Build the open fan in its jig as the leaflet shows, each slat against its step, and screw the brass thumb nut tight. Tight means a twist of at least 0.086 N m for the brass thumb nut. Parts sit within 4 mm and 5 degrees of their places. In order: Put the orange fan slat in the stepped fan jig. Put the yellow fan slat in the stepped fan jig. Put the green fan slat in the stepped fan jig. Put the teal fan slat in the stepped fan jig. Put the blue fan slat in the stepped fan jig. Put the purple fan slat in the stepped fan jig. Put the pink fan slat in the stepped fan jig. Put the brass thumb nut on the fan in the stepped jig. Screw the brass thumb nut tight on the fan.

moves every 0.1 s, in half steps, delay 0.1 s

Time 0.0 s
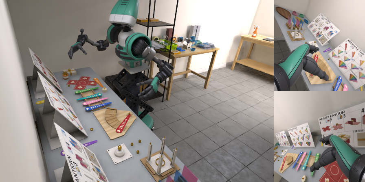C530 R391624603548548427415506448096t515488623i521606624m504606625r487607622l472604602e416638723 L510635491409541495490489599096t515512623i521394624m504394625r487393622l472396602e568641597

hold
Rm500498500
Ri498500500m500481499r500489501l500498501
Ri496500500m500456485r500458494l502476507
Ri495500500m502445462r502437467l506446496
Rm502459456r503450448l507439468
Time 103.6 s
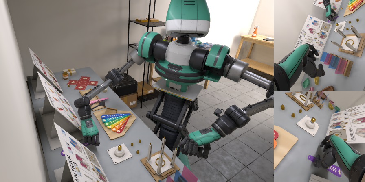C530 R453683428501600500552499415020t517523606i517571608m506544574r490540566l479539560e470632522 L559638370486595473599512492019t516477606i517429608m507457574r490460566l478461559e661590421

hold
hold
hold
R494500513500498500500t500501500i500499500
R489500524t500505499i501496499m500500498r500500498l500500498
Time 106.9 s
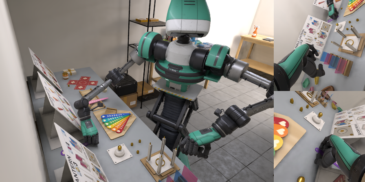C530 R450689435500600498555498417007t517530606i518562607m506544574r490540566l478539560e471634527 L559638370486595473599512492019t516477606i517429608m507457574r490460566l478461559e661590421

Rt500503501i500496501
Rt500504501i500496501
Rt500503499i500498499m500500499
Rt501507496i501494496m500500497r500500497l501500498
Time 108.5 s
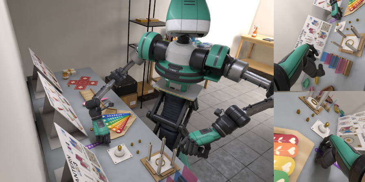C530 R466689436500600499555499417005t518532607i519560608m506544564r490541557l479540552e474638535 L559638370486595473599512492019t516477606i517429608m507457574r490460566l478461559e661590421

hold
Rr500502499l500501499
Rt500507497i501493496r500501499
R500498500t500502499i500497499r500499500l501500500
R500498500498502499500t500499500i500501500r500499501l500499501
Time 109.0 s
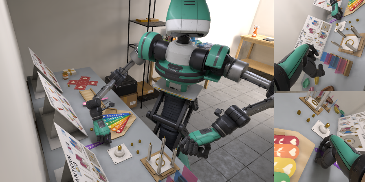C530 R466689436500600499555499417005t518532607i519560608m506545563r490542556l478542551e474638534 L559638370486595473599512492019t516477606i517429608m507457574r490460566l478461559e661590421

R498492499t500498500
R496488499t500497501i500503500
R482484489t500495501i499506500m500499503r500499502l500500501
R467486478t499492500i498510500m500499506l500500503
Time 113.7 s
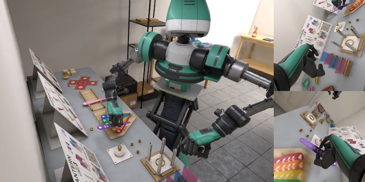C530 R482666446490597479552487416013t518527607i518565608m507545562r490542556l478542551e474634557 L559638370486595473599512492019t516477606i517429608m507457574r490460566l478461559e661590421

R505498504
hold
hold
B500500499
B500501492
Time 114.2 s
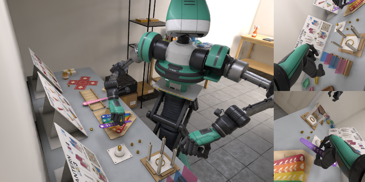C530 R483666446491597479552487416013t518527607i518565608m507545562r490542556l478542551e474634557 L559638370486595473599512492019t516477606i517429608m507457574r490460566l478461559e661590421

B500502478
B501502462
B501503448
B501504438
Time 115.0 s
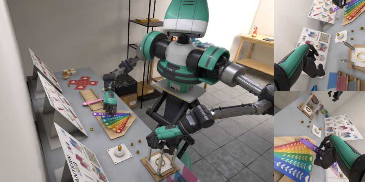C530 R469666472485597483527487405013t518527607i518565608m507545562r490542556l478542551e493634583 L521638378479595478593512464019t516477606i517429608m507457574r490460566l478461559e631590396

B501504445
B500503458
B500502473
B500500488
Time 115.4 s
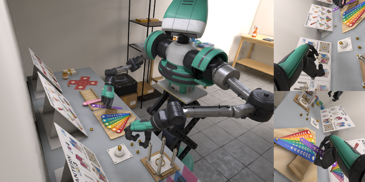C530 R465666487483597485512487402013t518527607i518565608m507545562r490542556l478542551e504634592 L502638386476595481586512451019t516477606i517429608m507457574r490460566l478461559e616590389

hold
hold
hold
hold
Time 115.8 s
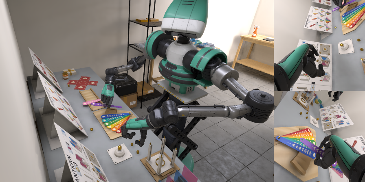C530 R465666488483597485511487402013t518527607i518565608m507545562r490542556l478542551e504634592 L501638387476595482586512450019t516477606i517429608m507457574r490460566l478461559e615590388

R516504502503500497500
R534510504507500491500
R559520506515500485500
R571530508520498481500
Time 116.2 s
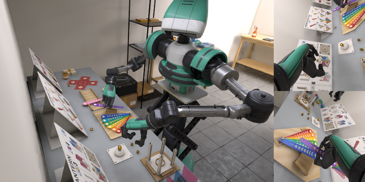C530 R470667489487598488511490401013t518527607i518565608m507545562r490542556l478542551e505635593 L501638387476595482586512450019t516477606i517429608m507457574r490460566l478461559e615590388

R555538505515498485500
R527540501506500493500
R508530500
R502518501501500498500
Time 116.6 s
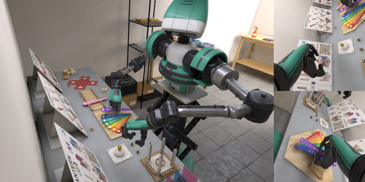C530 R479675490495600497511498401013t518527607i518565608m507545562r490542556l478542551e507636592 L501638387476595482586512450019t516477606i517429608m507457574r490460566l478461559e615590388

hold
hold
R500500500
hold
R499500502
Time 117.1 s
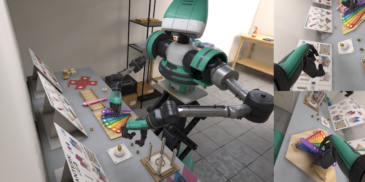C530 R479677490496600497511498401013t518527607i518565608m507545562r490542556l478542551e507636592 L501638387476595482586512450019t516477606i517429608m507457574r490460566l478461559e615590388

R498500506
R495502509499500502500
R494504513
R496506515
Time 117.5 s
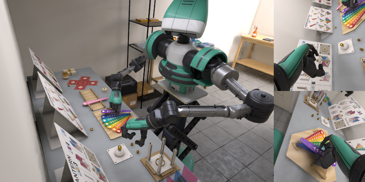C530 R479677492495600497511497401013t518527607i518565608m507545562r490542556l478542551e507636593 L501638387476595482586512450019t516477606i517429608m507457574r490460566l478461559e615590388

R497508510
R499510504498500501500
hold
hold
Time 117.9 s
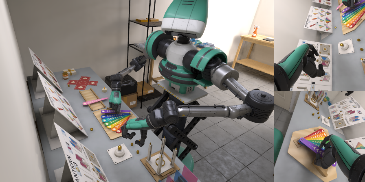C530 R478679493495600496511497401013t518527607i518565608m507545562r490542556l478542551e508635595 L501638387476595482586512450019t516477606i517429608m507457574r490460566l478461559e615590388

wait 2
R501502498t499510495r500501499
R501504498
R501506498
R501506498
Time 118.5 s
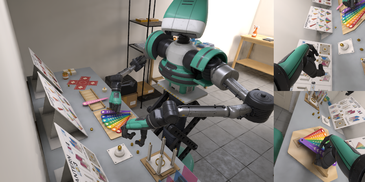C530 R478680493495600496511497401013t517527607i518565608m507545562r490543556l478542551e508635595 L501638387476595482586512450019t516477606i517429608m507457574r490460566l478461559e615590388

R501504498
R498502499
R501502498
hold
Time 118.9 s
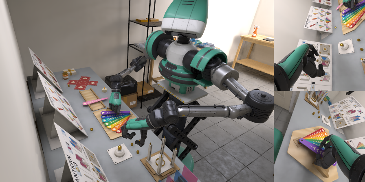C530 R478681492495600496511496401013t517527607i518565608m507545562r490543556l478542551e509636594 L501638387476595482586512450019t516477606i517429608m507457574r490460566l478461559e615590388

R502500501
R503500503
R501500502
R499500504
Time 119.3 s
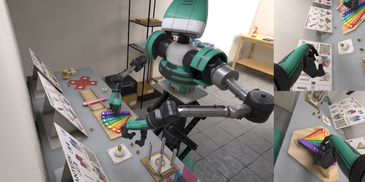C530 R479681492495600496511496401013t517527607i518565608m507545562r490543556l478542551e509636594 L501638387476595482586512450019t516477606i517429608m507457574r490460566l478461559e615590388

R498504501501500498500
R501510498501500496500
R501510498
R500500500500500500500
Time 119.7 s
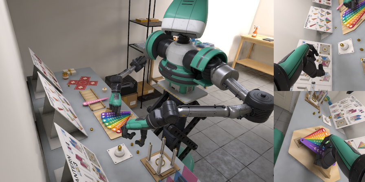C530 R478682492496600496511497401013t517527607i518565608m507545562r490543556l478542551e509636594 L501638387476595482586512450019t516477606i517429608m507457574r490460566l478461559e615590388

hold
hold
hold
hold
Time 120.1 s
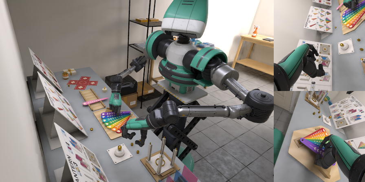C530 R479682492496600496511497401013t517527607i518565608m507545562r490543556l478542551e509636594 L501638387476595482586512450019t516477606i517429608m507457574r490460566l478461559e615590388

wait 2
R499500502500502500500
R499500504500504500500
R498500506500506500500
R501500504500506500500
R501500502
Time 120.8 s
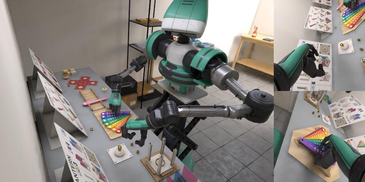C530 R478682493496600496507497400013t517527607i518565608m507545562r490543556l478542551e510636595 L501638387476595482586512450019t516477606i517429608m507457574r490460566l478461559e615590388

hold
hold
R500496500
R500492500
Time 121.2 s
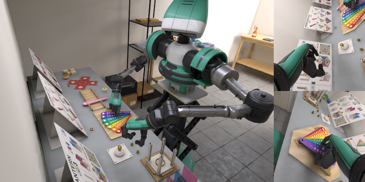C530 R478682493496600496507497400013t517527607i518565608m507545562r490543556l478542551e510636595 L501638387476595482586512450019t516477606i517429608m507457574r490460566l478461559e615590388

R500484500
R500478500
R498480499
R498486499
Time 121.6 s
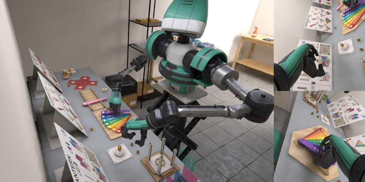C530 R478679493496600496507497400013t517527607i518565608m507545562r490543556l478542551e509635595 L501638387476595482586512450019t516477606i517429608m507457574r490460566l478461559e615590388

hold
hold
hold
R504502499499502502500
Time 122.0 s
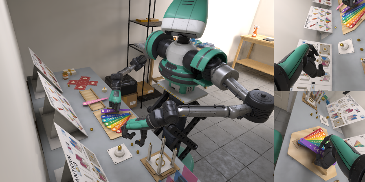C530 R478677493496600496507497400013t517527607i518565608m507545562r490543556l478542551e508634595 L501638387476595482586512450019t516477606i517429608m507457574r490460566l478461559e615590388

R505506497496502505500
R505508497496502507500
R502508499496502507500
hold
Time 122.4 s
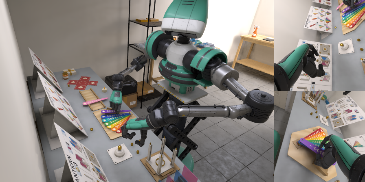C530 R479679493491599494505494400013t517527607i518565608m507545562r490543556l478542551e511635597 L501638387476595482586512450019t516477606i517429608m507457574r490460566l478461559e615590388

hold
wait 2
R500502500
R498504499
R499506498
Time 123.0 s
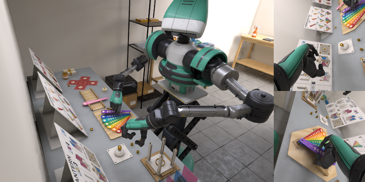C530 R479680493491599494505494400013t517527607i518565608m507545562r490543556l478542551e511635597 L501638387476595482586512450019t516477606i517429608m507457574r490460566l478461559e615590388

R499506498
R498504499
R498504499t501510495i501489495
R501502498
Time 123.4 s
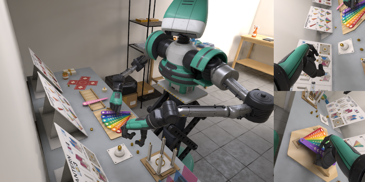C530 R478681492491599494505494400013t517527607i518565608m507545562r490543556l478542551e511635596 L501638387476595482586512450019t516477606i517429608m507457574r490460566l478461559e615590388

hold
R504500499
R503500503
hold
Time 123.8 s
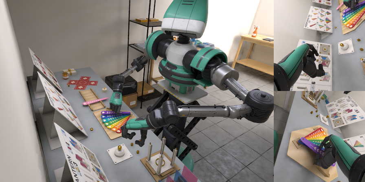C530 R479681492491599494505494400013t517527607i517565608m507545562r490543556l478542551e511636596 L501638387476595482586512450019t516477606i517429608m507457574r490460566l478461559e615590388

R499502504
R498506501501500498500
R498510499
R501510498499500498500
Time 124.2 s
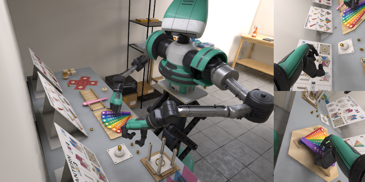C530 R479682493492599494505494400013t517527607i517565608m507545562r490543556l478542551e511636596 L501638387476595482586512450019t516477606i517429608m507457574r490460566l478461559e615590388

R501510498
R500510500
R500498500
hold
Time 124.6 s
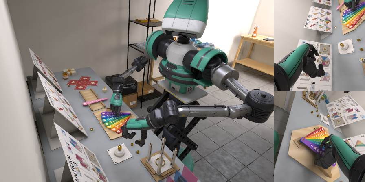C530 R479683492492599493505494400013t517527606i517566608m507545562r490543556l478542551e511636596 L501638387476595482586512450019t516477606i517429608m507457574r490460566l478461559e615590388

hold
hold
hold
hold
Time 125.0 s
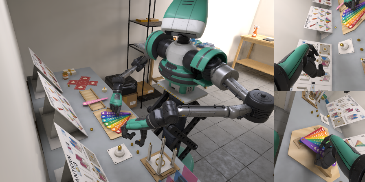C530 R479683492492599493505494400013t517527607i517565608m507545562r490543556l478542551e511636596 L501638387476595482586512450019t516477606i517429608m507457574r490460566l478461559e615590388

R499500502t500505498i501493497r500501500
R501500504500504500500t500504498i501494497
R500500506
R500500508500504500500
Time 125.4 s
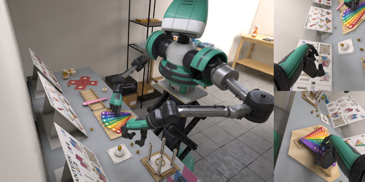C530 R479683493492599494503494400013t517527607i517565608m507545562r490543556l478542551e512635597 L501638387476595482586512450019t516477606i517429608m507457574r490460566l478461559e615590388

hold
Ri501492497
R499500502t500504498
Rt501505498i502490496
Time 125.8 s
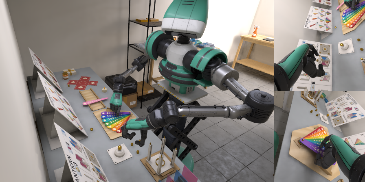C530 R479683493492599494502494400012t517528606i517566609m507545562r490543556l478542551e512635597 L501638386476595482586512450019t516477606i517429608m507457574r490460566l478461559e615590388

Rt500505498i501492497
Rt500502500i500497499
Rt500499500i500501500
Rt500498500
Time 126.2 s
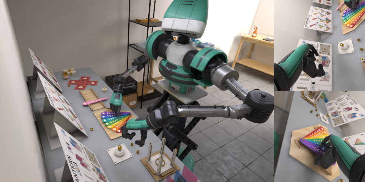C530 R479683493492599494502494400012t517528606i517566609m507545562r490543556l478542551e512635597 L501638387476595482586512450019t516477606i517429608m507457574r490460566l478461559e615590388

Rt500497500i500502500
Rt500497500i500503499
Rt499496500i499504499
Rt500497500m500499505r500500503l500499501
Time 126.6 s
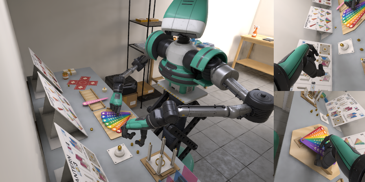C530 R479683494492599494502494400017t517525606i517569608m507545562r490543556l478542551e512635597 L501638387476595482586512450019t516477606i517429608m507457574r490460566l478461559e615590388

Rm500498507r500498506l501498505
Rm500498508r500499504l500499504
Rm500500506r500498505l500499503
R500496500m500501505r500499504l501498503
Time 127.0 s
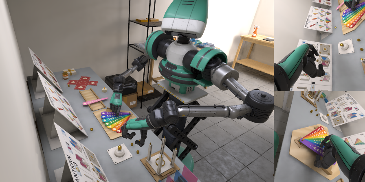C530 R479683494492599494502494400019t517523606i517572608m507543570r490542561l478540555e512635597 L501638387476595482586512450019t516477606i517429608m507457574r490460566l478461559e615590388

R500492500r500498503l501498503
R500484500r500500502
R500478500r500500502l500500501
R500472500l500501501
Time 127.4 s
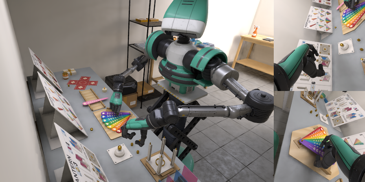C530 R479680493492599493502494400020t517523606i517572608m506544574r490540565l479538558e511635598 L501638387476595482586512450019t516477606i517429608m507457574r490460566l478461559e615590388

R499470502
R499480502l500501501
hold
hold
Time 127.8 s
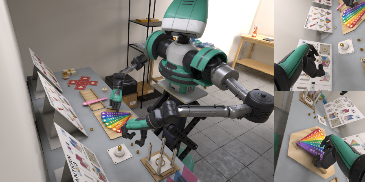C530 R479676494492599494502494400020t517523606i517572608m506544574r490541566l478539559e510633598 L501638387476595482586512450019t516477606i517429608m507457574r490460566l478461559e615590388

hold
R500492500
R495484505500498500500
R471480527502492501500
R448480550502484501500
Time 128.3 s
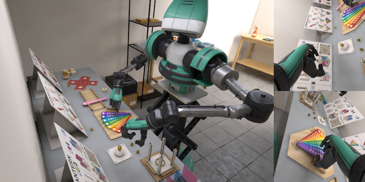C530 R478674495492599494504494400020t517523606i517572608m506544574r490541566l478539559e509631600 L501638387476595482586512450019t516477606i517429608m507457574r490460566l478461559e615590388

R428490569501476502500e477454529
R417502580503470503500e481462522
R414508584505466504500
R414506584506464500500
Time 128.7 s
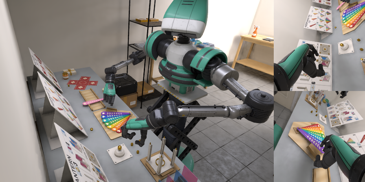C530 R462672510491599494522496403020t517523606i517572608m506544574r490541566l478539559e504623604 L501638387476595482586512450019t516477606i517429608m507457574r490460566l478461559e615590388

R414506582508466494500
R415510578510468488500
R427520565508474488500
R446528549505480489500
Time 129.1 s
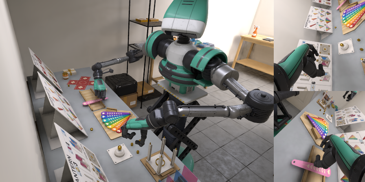C530 R444674527498600497545498411020t517523606i517572608m506544574r490541566l478539559e496622598 L501638387476595482586512450019t516477606i517429608m507457574r490460566l478461559e615590388

R471526529504488495500
R491520510
hold
R502504501
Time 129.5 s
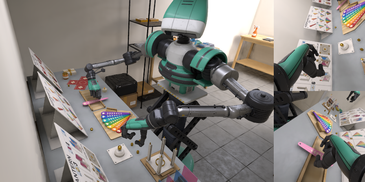C530 R439679532501600498551498414020t517523606i517572608m506544574r490541566l478539559e493623594 L501638387476595482586512450019t516477606i517429608m507457574r490460566l478461559e615590388

hold
hold
R498510499500498500500
R497520497500496500500
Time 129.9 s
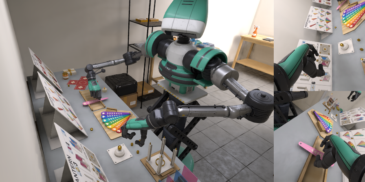C530 R439680532501600498551498414020t517523606i517572608m506544574r490541566l478539559e493624593 L501638387476595482586512450019t516477606i517429608m507457574r490460566l478461559e615590388

R497524497
R496520499
R498516501
R500512500
